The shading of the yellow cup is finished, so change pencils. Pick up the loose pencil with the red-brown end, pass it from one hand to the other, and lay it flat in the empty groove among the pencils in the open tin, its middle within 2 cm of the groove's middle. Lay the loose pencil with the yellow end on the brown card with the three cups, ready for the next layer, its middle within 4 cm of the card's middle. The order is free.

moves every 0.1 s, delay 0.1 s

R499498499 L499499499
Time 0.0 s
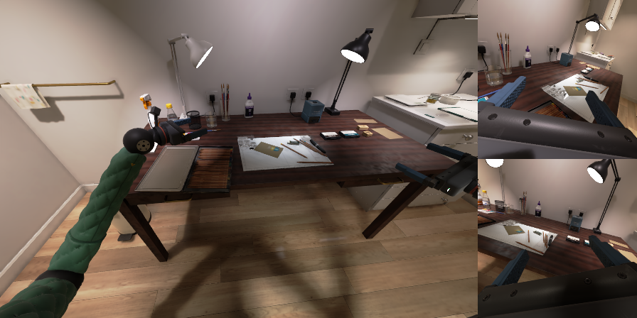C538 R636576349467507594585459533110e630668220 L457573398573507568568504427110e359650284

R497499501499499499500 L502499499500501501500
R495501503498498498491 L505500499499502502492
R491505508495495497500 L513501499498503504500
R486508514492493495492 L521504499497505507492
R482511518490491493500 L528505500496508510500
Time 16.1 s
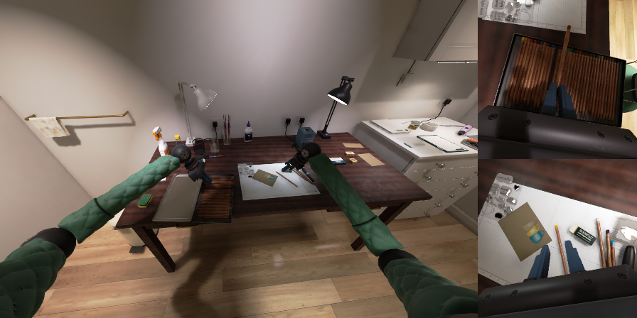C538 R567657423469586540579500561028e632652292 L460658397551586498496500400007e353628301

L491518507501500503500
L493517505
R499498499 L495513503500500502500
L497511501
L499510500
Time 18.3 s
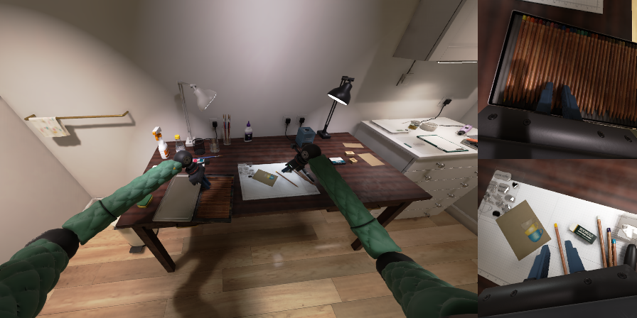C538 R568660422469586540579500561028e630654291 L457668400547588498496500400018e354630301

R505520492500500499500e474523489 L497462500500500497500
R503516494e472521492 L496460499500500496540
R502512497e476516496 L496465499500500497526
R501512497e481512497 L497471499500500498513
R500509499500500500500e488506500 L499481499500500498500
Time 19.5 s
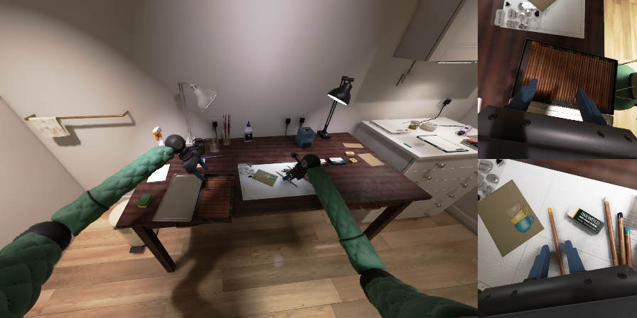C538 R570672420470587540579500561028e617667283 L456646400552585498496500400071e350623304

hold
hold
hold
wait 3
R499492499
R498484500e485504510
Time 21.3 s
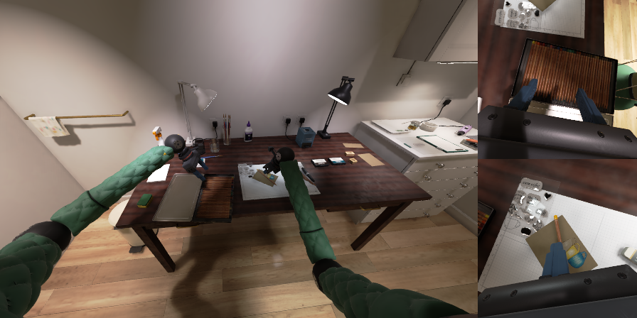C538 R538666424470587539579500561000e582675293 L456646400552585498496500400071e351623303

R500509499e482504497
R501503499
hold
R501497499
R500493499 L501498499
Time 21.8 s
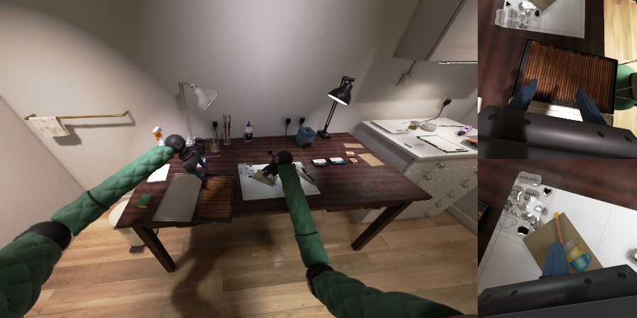C538 R538670424470587539579500561000e575677291 L456646400552585498496500400071e351623304

R501487499500500500510
R502476498501500500507
R504466495501500501540
R507461491501500501533e503494512
R510462489501500501540e506494510
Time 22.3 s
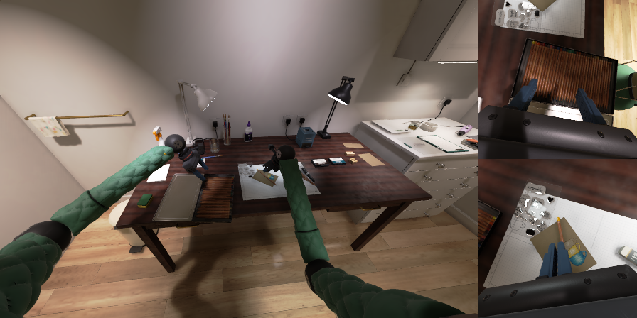C538 R538659423469586540579500561006e575676293 L456645400552585498496500400071e351623303

R509468490501500501540e505495508
R507473491501500502532
R505482494501500501500
R503488496
hold
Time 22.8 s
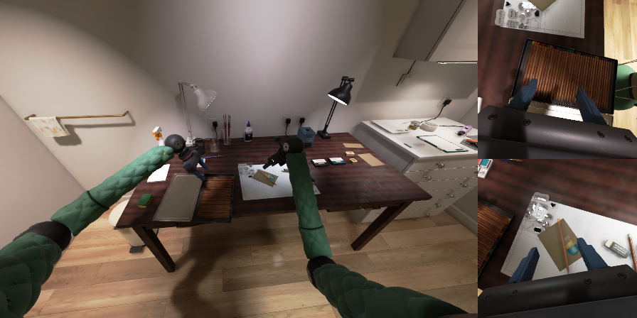C538 R542645419468585542579500561070e577674296 L456646400552585498496500400071e351623304

R501497499
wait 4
R501499499
R502500499
hold
hold
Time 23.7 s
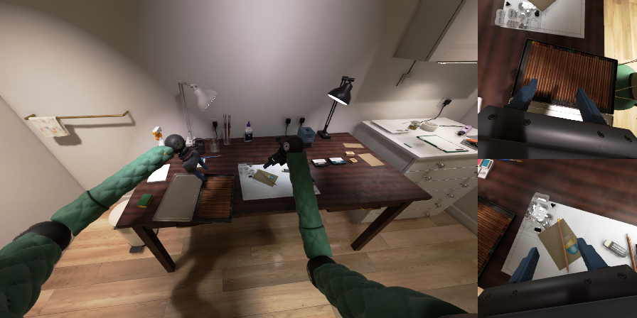C538 R542645418468585542579500561070e577674297 L456645400552585498496500400071e351623303

hold
hold
hold
hold
hold
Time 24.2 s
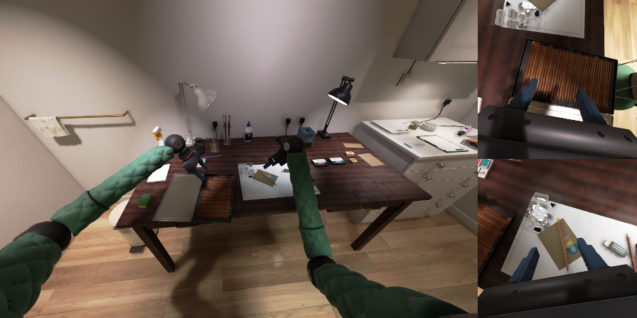C538 R542645418468585542579500561070e577674296 L456646400552585498496500400071e351623303

hold
hold
hold
hold
hold
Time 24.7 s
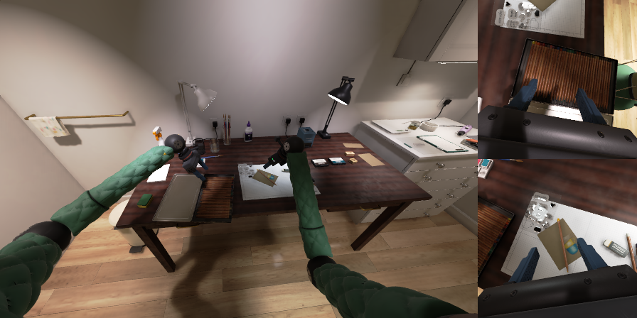C538 R542645418468585542579500561070e577674296 L456646400552585498496500400071e351623303

done
